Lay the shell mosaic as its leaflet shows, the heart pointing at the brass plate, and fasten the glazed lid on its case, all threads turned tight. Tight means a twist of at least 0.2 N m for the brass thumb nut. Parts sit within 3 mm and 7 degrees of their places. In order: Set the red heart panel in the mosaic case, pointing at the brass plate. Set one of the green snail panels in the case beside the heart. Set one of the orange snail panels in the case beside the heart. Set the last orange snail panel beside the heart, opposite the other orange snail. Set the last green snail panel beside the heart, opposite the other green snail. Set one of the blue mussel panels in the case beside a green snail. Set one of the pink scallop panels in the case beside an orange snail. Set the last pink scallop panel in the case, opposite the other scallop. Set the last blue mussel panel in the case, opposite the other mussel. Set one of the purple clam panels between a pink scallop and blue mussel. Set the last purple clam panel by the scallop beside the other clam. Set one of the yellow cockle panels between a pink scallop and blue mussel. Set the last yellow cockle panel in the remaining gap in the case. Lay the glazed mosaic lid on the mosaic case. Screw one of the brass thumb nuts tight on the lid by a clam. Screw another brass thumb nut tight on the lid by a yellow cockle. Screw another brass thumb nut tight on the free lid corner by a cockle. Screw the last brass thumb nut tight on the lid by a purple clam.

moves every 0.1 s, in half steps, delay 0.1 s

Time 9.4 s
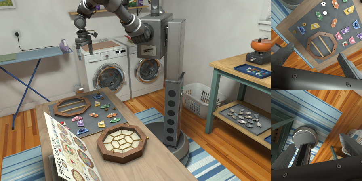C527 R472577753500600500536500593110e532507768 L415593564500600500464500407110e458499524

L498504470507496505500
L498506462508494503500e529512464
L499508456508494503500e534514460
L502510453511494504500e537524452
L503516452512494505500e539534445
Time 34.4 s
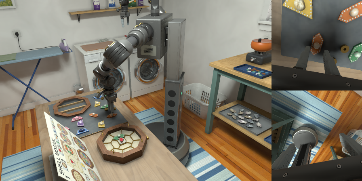C527 R472577753500600500536500593110e532507768 L452674528500600500454500589033e474568484

L499542498
L499534498
L500524500
L500512500
L500506500
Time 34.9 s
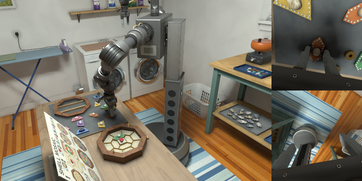C527 R472577753500600500536500593110e532507768 L451683528500600500455500589033e468570486

hold
hold
L500504500502500499467
hold
hold
L501502502
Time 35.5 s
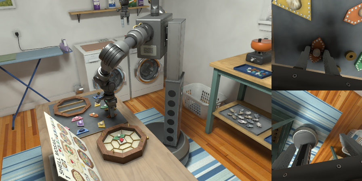C527 R472577753500600500536500593110e532507768 L451683527500600500455500589032e468571487

hold
hold
hold
hold
L500484500
L502462499500498500500
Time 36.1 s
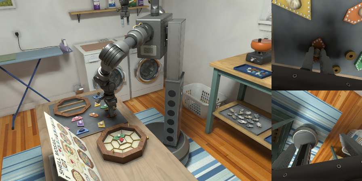C527 R472577753500600500536500593110e532507768 L451683528500600500455500589016e468571487

L503438495498482501500
L508424485498464501500
L525434452500446500500
L541458419502434499500
L551478397500428500500
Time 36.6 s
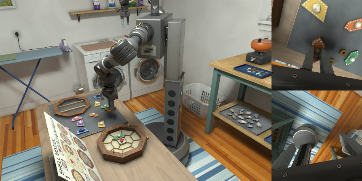C527 R472577753500600500536500593110e532507768 L455667521500600500432500573016e483566482

L554484392500426500500e625474494
L554488392499426498500e618476501
L554490392499426498500e604480507
L554498392500426500500e584484511
L552508396500430500500e569494512
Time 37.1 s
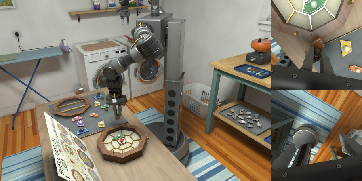C527 R472577753500600500536500593110e532507767 L468663493500600500401500515016e514560480

L549516398498434501500
L546520407497438500500
L539518423499448498500
L530516440500458500500
L521510458500472500500
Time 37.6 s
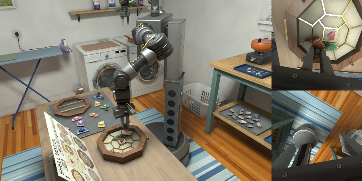C527 R472577753500600500536500593110e532508767 L479666470500600501407500462016e526560482

L515508471499484498500
L507504486
hold
L500502500498500501500
hold
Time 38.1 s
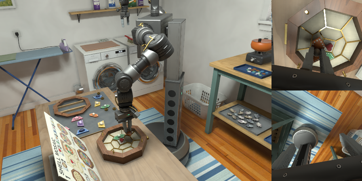C527 R472577753500600500536500593110e532508767 L482667465500600500412500453016e527561482

hold
L502520499
L502538499501500502500e502524499
L502550499
L502550499500502503500
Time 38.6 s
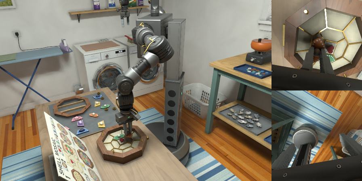C527 R472577753500600500536500593110e532508767 L482672465499600500412499453016e527564482

L500538500
L500526500
L501518502
L500516500
hold
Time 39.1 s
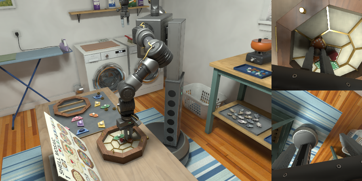C527 R472577753500600500536500593110e532507767 L482680465498600500412498453016e526570482

hold
L500504500
hold
L500504500500500500510
L500504500500500500508
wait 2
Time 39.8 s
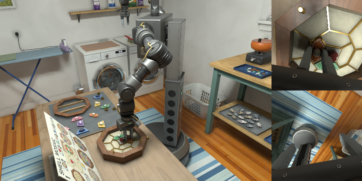C527 R472577753500600500536500593110e532507767 L482680465498600500412498453024e525570482

hold
hold
L501482502
L501458502500498500509
L495430504500492500500
L486416515500486500500e518446505
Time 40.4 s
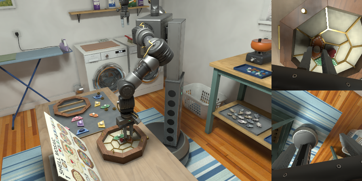C527 R472577753500600500536500593110e532507767 L482676465498600500412498453024e527567482

L459436544500480500500e498472501
L431472573502476499500
L413502589502474499500
L409512593502474499500
L410516592502476499500e410522485
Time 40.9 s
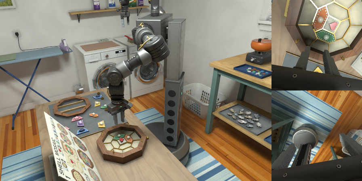C527 R472577753500600500536500593110e532508767 L468664480499600499423499436033e522563481

L411516593500476500500e400524492
L411514596500474500500e391520497
L411514596500474500500e384514503
L410516595502474499500e376514513
L410520592502474499500e369508524
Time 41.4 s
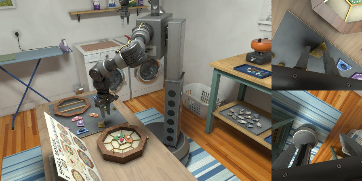C527 R472577753500600500536500593110e532507767 L445667505499600499439499421033e495568480

L414522591502476499500
L422522584500478500500
L434520571501480502500
L447516557501484502500
L462510541500490500500
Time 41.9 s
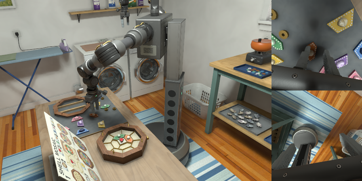C527 R472577753500600500536500593110e532507768 L425672526500600500456500410033e463569489

L476508527500494500500
L488504513
hold
L500502500
hold
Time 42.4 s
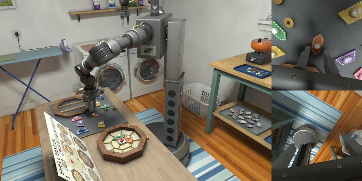C527 R472577753500600500536500593110e532507768 L421673531500600500460500408033e454570494

L500504500
L499516498
L499528498
L502540499500502500500
L500540500
L500534500
